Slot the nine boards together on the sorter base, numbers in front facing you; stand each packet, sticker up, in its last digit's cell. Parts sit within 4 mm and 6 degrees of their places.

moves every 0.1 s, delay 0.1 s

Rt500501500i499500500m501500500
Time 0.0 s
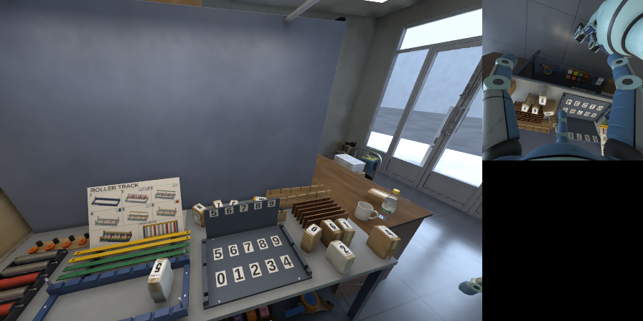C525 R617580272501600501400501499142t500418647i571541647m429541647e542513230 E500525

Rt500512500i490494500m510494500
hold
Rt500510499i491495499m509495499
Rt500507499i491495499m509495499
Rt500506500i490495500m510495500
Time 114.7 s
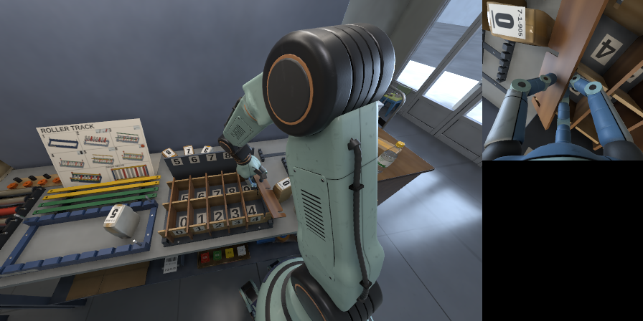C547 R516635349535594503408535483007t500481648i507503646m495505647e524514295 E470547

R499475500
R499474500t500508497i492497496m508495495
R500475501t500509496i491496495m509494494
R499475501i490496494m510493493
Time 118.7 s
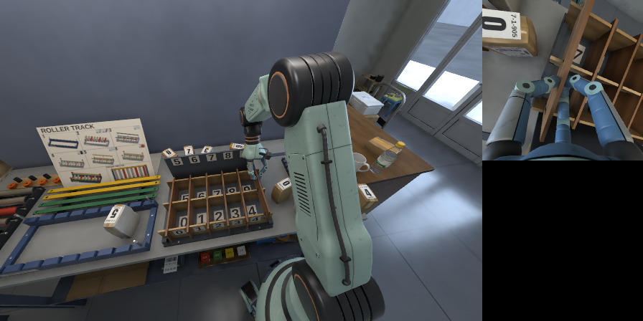C547 R515632352510589455401507491001t500487646i507502646m497504646e527524314 E470547

R500501499501502500500
R500504499502503501500
R500506499502502501500
R500507499502500500500
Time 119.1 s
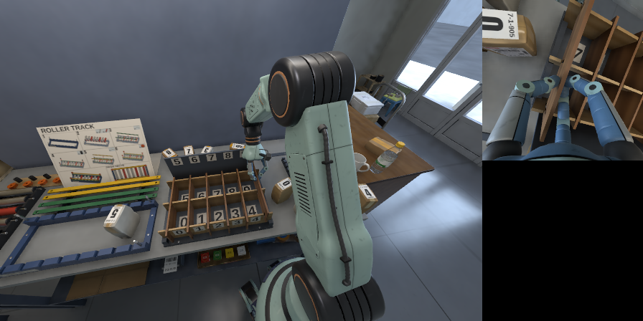C547 R515633351509589456400506493001t500487646i507502646m497504646e527524313 E470547

R500508499502500500500
R500509500502500500500
R500511501503500500500
R500512501504500501500
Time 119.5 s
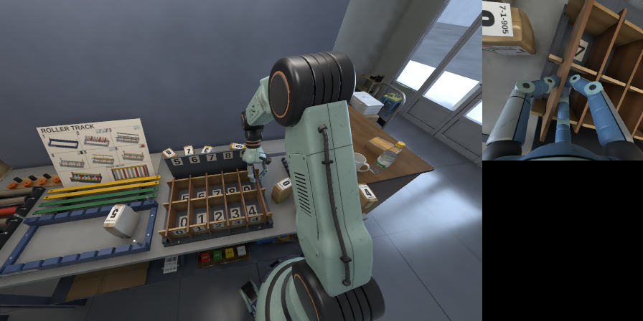C547 R515636351508591459400506494001t500487646i507502646m497504646e527524313 E470547

R500511500505500501500
R500511500505500501500
R500512499504500501500
R500511500503500500500
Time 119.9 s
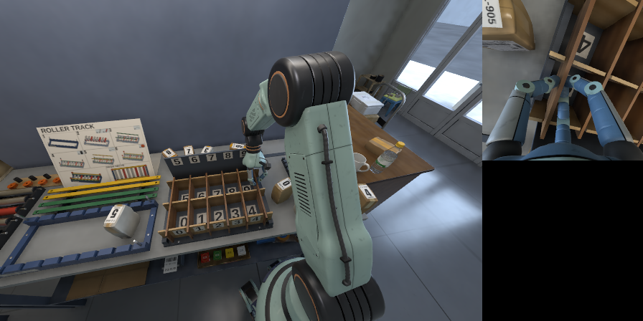C547 R515642352507593465400505494001t500487646i507502646m497504646e527524313 E470547

R500507500502500500500
hold
hold
R500502500t500518490i477488483m522486482
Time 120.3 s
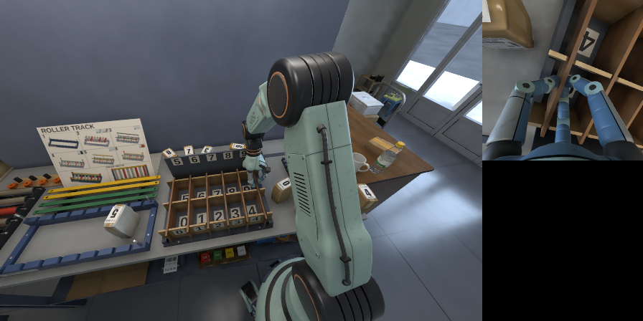C547 R515644352507594467400505495000t500487646i507502646m497504646e527524314 E470547

R500501500t500506497i491496495m508495495
Rt500499500i501500500m499500500
Rt500497500i503501500m497501500
Rt500496500i504502500m496502500
Rt500494500i506504500m491504500
Rt500495500i505504500m490504500
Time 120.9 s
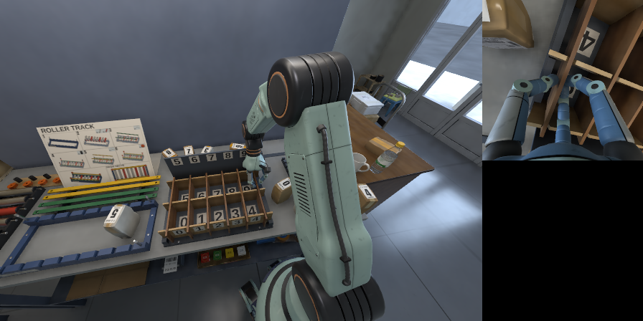C547 R515644352507594467400505495008t500483646i510504646m494506646e527524313 E470547

Rt500499500i504504500m493502500
R500498500t500497500i506505500m492504500
R500486500t500486500i516510500m484509500
R499473500t500474500i525515500m475514500
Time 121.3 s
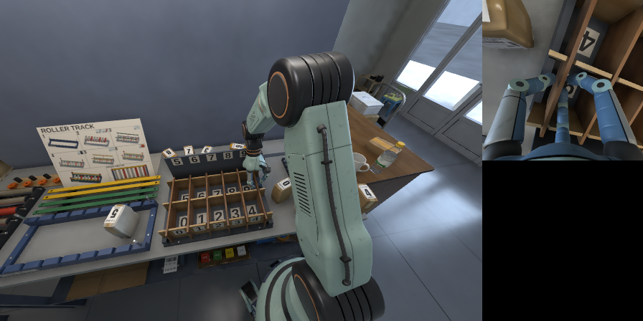C547 R515644352507594467400505495021t500479646i515508646m485509646e527524313 E470547

R496464499t500477500i522513501m477512501
R491461497
R480465494501500500500i506504500
R469471490502500500500
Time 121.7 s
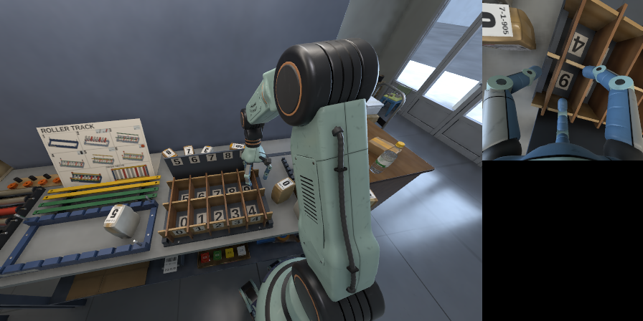C547 R513630351507594468400505494075t500454647i539522647m461522647e528518305 E470547

R458478487503500500500
R451484485504500501500
R450491483504500501500
R449494483504500501500
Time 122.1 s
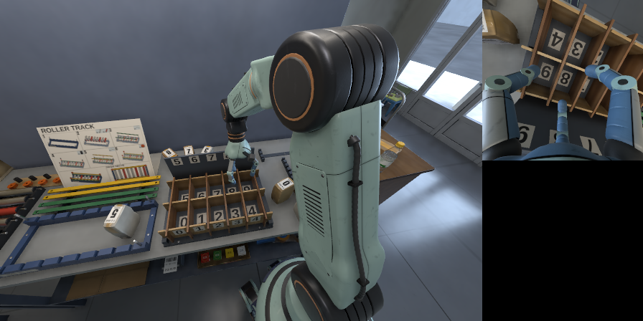C547 R496620345506596473400505495079t500452647i541524647m459523647e525514297 E470547

R447497483504500501500
R448500483503501501500
R449501483503501502500
R449502484504500502500
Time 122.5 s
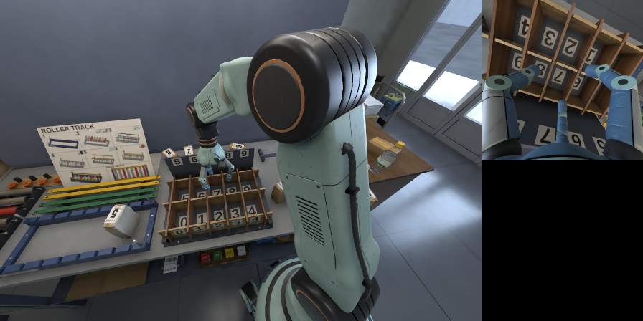C547 R473618337506597478400505495080t500452647i541524647m458523647e518515293 E470547

R448502483504500501500
R448502483504501501500
R448502483504501502500
R448502484504500502500
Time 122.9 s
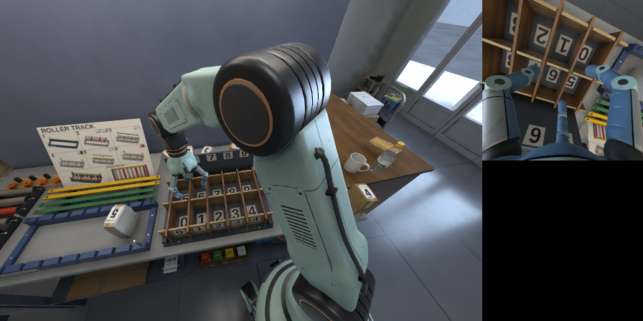C547 R450618330505599484400504496080t500452647i541524647m458523647e508518292 E470547

R448502483504500502500
R448502483504500501500
R448502483505500501500
R448503483505500502500
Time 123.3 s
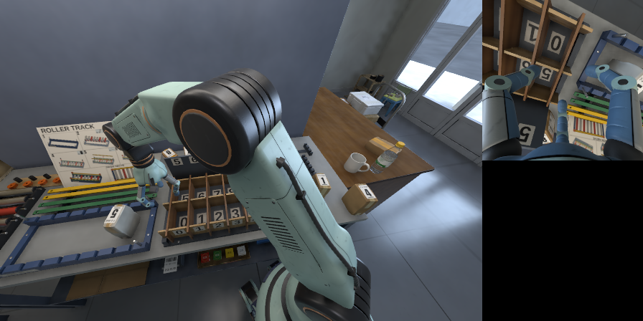C547 R427619322503600491400503497080t500452647i541524647m458523647e496524290 E470547

R449503484504501502500
R448504484504501502500
R448504483504500501500
R449505483503500501500
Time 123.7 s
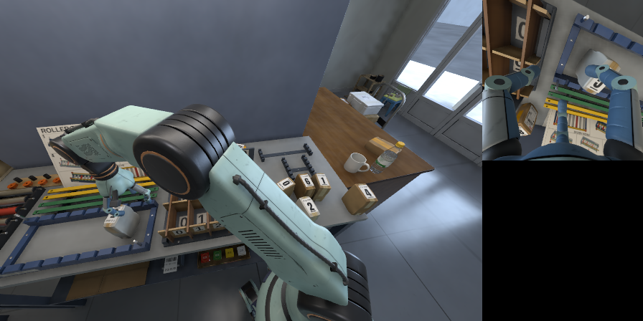C547 R404620314501600497400501498080t500452647i541524647m458523647e482535287 E470547

R457506486502500501500
R468506490
R484503495
R495501499
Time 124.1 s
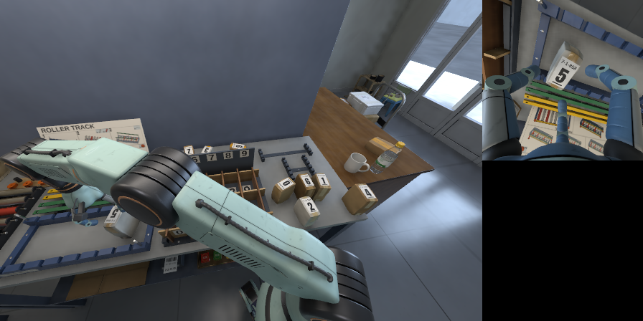C547 R386622308501600500400501497080t500452647i541524647m458523647e468552284 E470547

hold
hold
R500508500500500501500
R500515499
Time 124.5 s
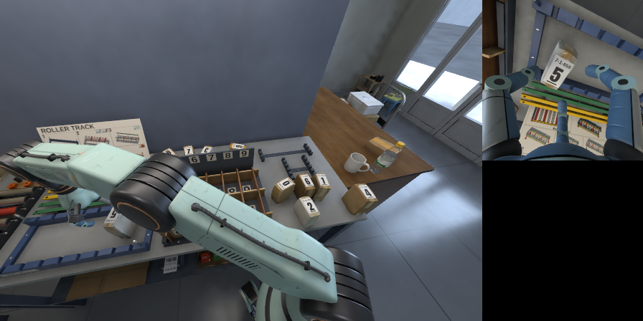C547 R385623307501600500400501497080t500452647i541524647m458523647e467554284 E470547

R501516499
R501515500
R500514500
R500513500
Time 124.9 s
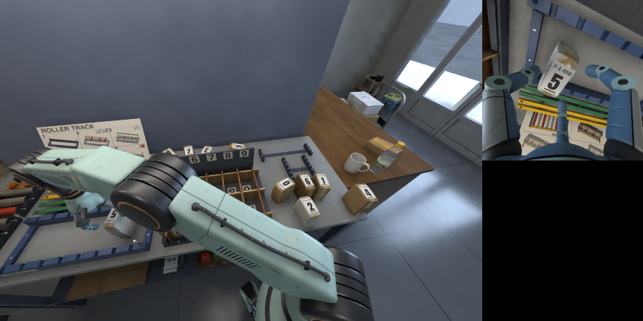C547 R385629307500600500400500497080t500452647i541524647m458523647e467554284 E470547

R500508500
hold
hold
Rt500506500i495497500m505497500
Rt500512500i490494500m511494500
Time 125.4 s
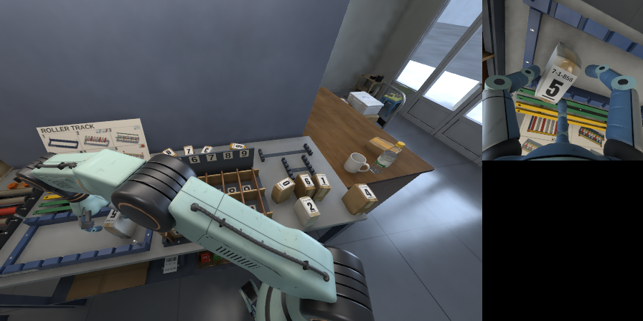C547 R385633307500600500400500497080t500452647i541524647m458523647e467555284 E470547

Rt500512500i490494500
Rt500511500i490494500m511494500
Rt500502499i498498499m502498499
Rt500506498i495495498m505495498
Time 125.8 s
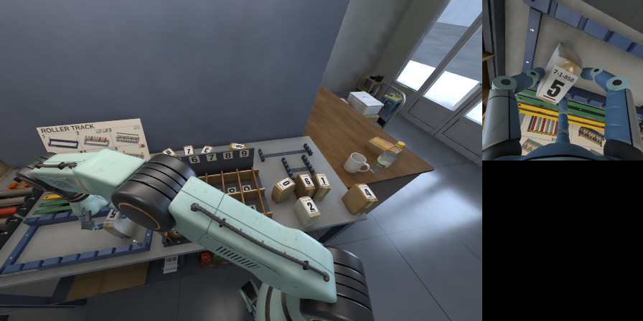C547 R385633307500600500400500497063t500460647i533520647m467520648e467555284 E470547

R500498500t500509497i492493497m508492496
R500488500i491494497m509493497
R501476501t500512497i490493497m510493497
R505465504500499500500
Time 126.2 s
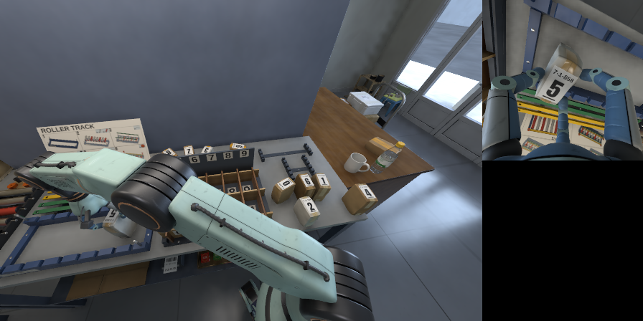C547 R385629307500600500400500497058t500460647i530520646m470519646e468553284 E470547

R510458507500497500500i494493499m507492498
R518460511500497500500i493493498m507493498
R525466516500497500500
R532474520500496500500
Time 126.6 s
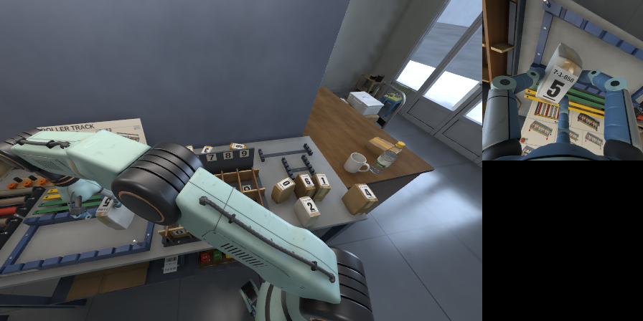C547 R389614310499600500400499494056t500461647i528520646m472520646e472546285 E470547

R537482524500496500500
R541488526500497499500
R542493527500497499500
R541496527500497500500
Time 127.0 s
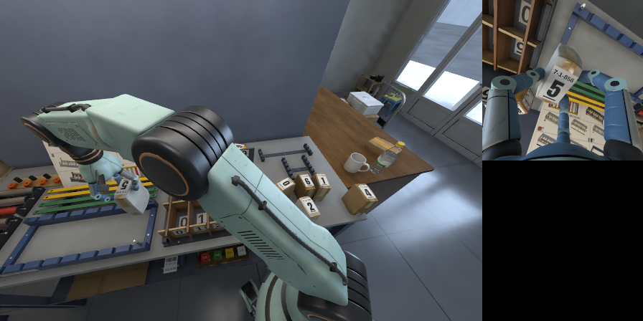C547 R405606321499600500401499489056t500461647i528520646m472520646e485533288 E470547

R541496527500497500500
R542497527500496499500
R539499525500496499500
R531502520
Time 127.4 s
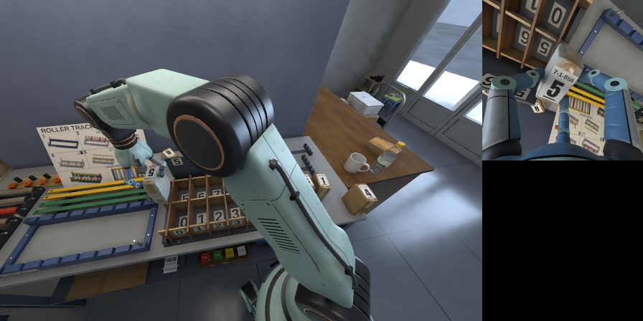C547 R423604333499600500401499484056t500461647i528520646m472520646e497524291 E470547

R522503514
R511502507
R504501502
hold
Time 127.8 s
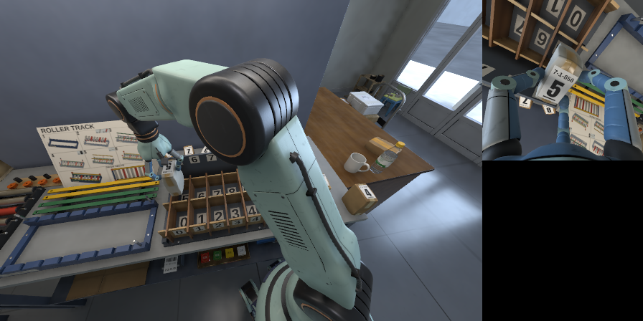C547 R433605339499600500402499482056t500461647i528520646m472520646e502521292 E470547

hold
R501510499500500499500
R502522498501500498500
R501533498501500498500
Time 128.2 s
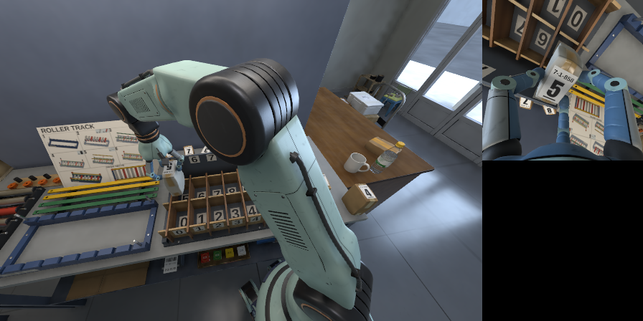C547 R433607339500600501402500482056t500461647i528520646m472520646e502521292 E470547

R500538499
R501536500
R501530500
R500522500
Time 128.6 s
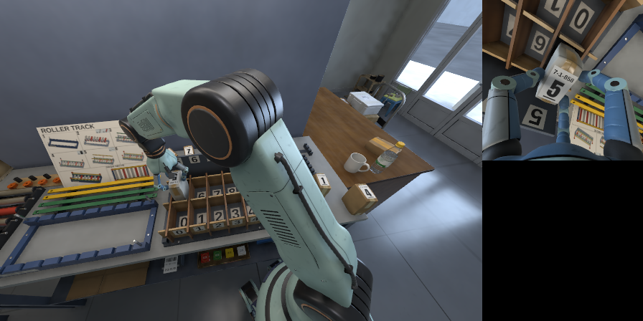C547 R434623339502600501402502482056t500461647i528520646m472520646e498525295 E470547

R500515500
R500508500
hold
hold
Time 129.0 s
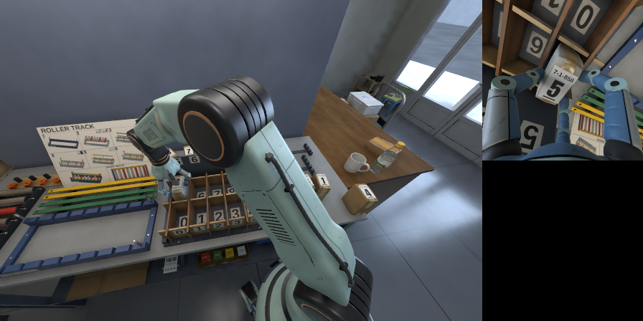C547 R434630339502600501402502482056t500461647i528520646m472520646e496527296 E470547

Rt500508498i496495498m505495498
Rt500503500i498498500m502498500
Rt500499500i501501500m499501500
Rt500497500i503502500m497501500
Rt500496500i504502500m495502500
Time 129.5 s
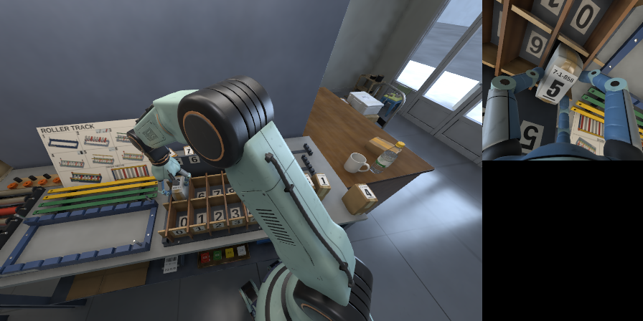C547 R434630339502600501402502482057t500459647i528520646m472520646e496527296 E470547

hold
hold
Rt500501499i505501500m496501500
Rt500501500i505500501m496500501
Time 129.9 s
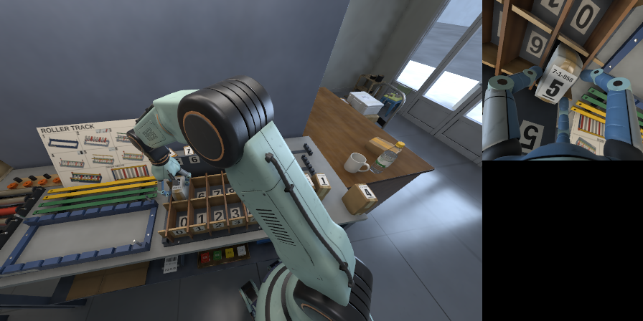C547 R434630339502600501402502482065t500456647i531522646m468522646e496527296 E470547

Rt500501500
Rm498499500
Ri501499500
Rm499500500
R500498500t500495500i505502500m495503500
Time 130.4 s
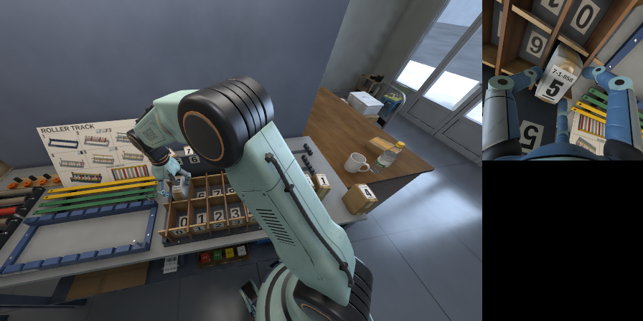C547 R434630339502600501402502482069t500457647i536522647m464521646e496527296 E470547

R500486500
R502474500m496502500
R508468500500502500500
R516466501500504500500
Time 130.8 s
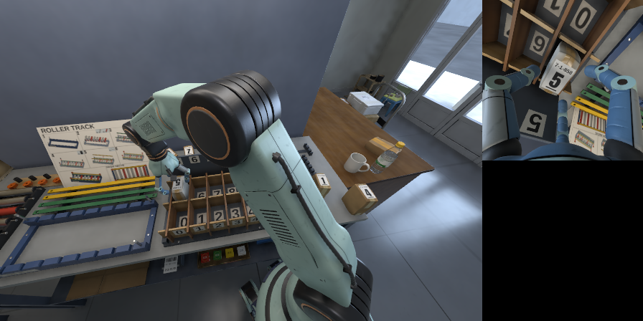C547 R434622339501600502402502482079t500452647i541524647m459524646e498525295 E470547

R530469502500509500500
R542475502500513500500
R550481503500515500500
R552487503500516500500
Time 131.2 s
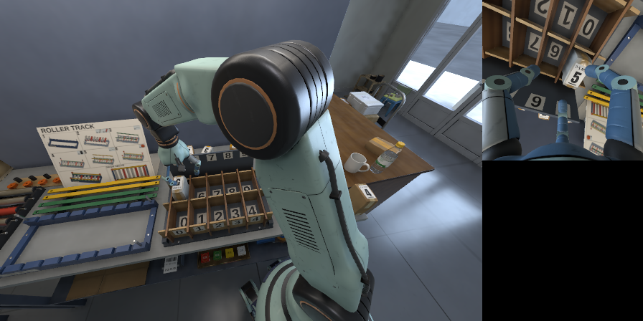C547 R452609340501600502400501500079t500452647i541524647m459524646e513514289 E470547

R554492503499517500500
R555495503499517500500
R555497503500517499500
R554499503500517499500
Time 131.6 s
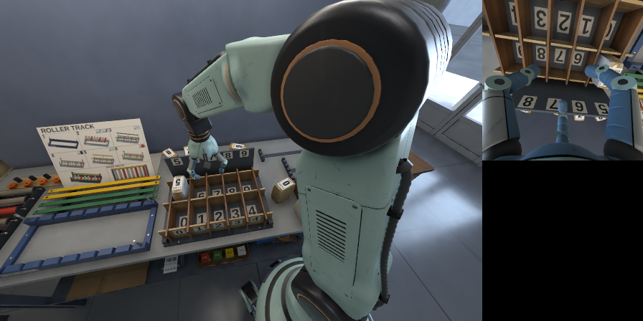C547 R473607342500600501403500523079t500452647i541524647m459524646e524509284 E470547

R555501503500517500500
R555502503500516500500
R556503503500516499500
R555504503500517499500
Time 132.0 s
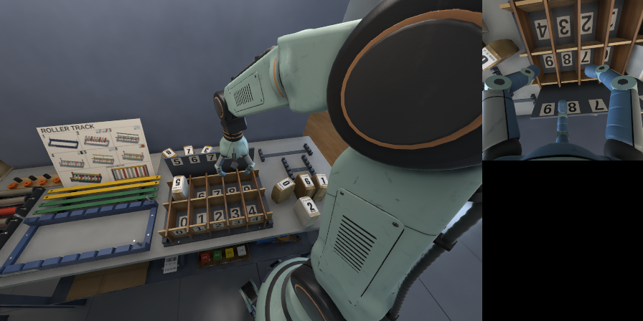C547 R497607343499600501412499547079t500452647i541524647m459524646e534505277 E470547

R554506503500517499500
R555509503500517499500
R554512503500517500500
R552514503500516500500
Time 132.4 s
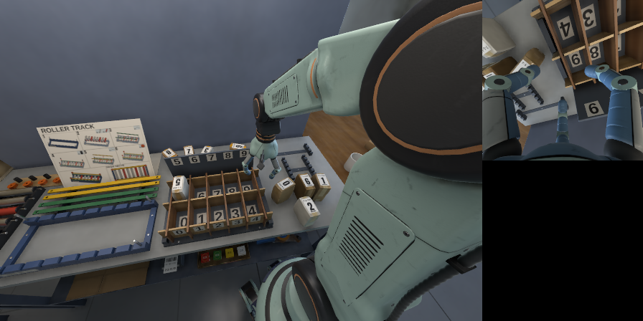C547 R521610345499600501427499568079t500452647i541524647m459524646e538504273 E470547

R548520503499515499500
R540526503499512499500
R528528502500508499500
R516526501
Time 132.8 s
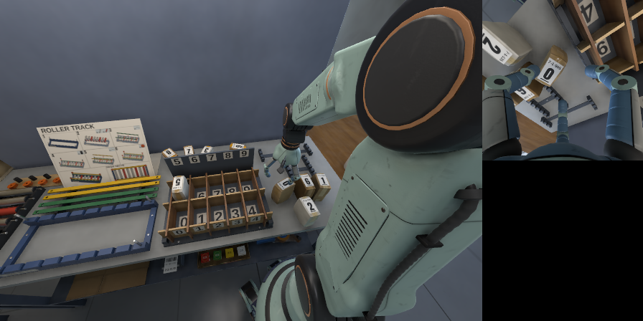C547 R541620346498600500442499582079t500452647i541524647m459524646e540505277 E470547

R506515500
R501506500
hold
hold
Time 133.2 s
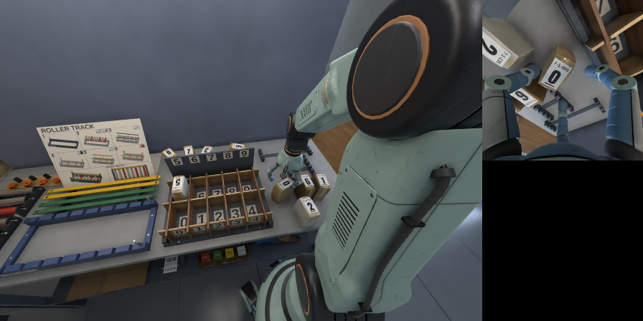C547 R543626347499600500443500582079t500452647i541524647m459524646e540506282 E470547

R502507501500503500500
R504515502500505499500
R503517502
R501515501500501500500
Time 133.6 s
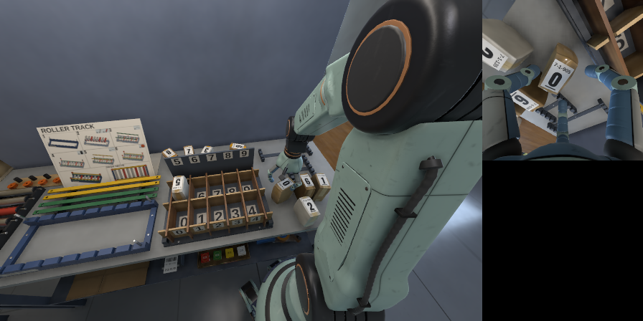C547 R544630347500600500447500585079t500452647i541524647m459524646e540507285 E470547

R500513500500501500500
R501513500
R500508500
hold
